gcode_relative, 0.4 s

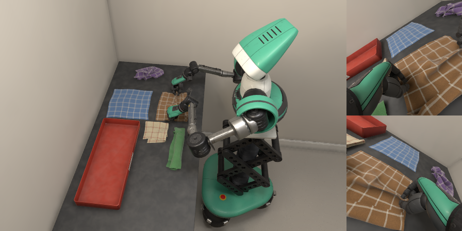R 458 -247 864, -1 18 -98, 100 0 -1, 0, tips 16 37 124, 17 55 124, 6 44 72, -10 41 64, -21 40 58. L 450 -38 864, -2 -17 -98, -100 0 1, 0, tips 16 -39 124, 16 -56 125, 6 -44 71, -10 -41 63, -21 -40 57. Base. Camera 299 1194 2229, 8 -67 -74, -99 -12 0

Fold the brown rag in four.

T1 G91 G1 X0.0 Y0.0 Z0.0 A0.0 B0.0 C0.0 S1.6
T1 M100 (middle) 0.0 0.0 1.1
T1 M100 (ring) 0.0 -0.3 1.0
T2 G91 G1 X0.4 Y0.1 Z6.2 A0.0 B0.0 C0.0 S8.6
T2 M100 (thumb) -0.6 7.7 0.6
T2 M100 (index) -0.6 -6.0 0.2
T2 M100 (middle) 0.4 0.0 2.5
T2 M100 (ring) 0.0 0.0 1.2
T2 M100 (little) -0.2 0.1 1.1
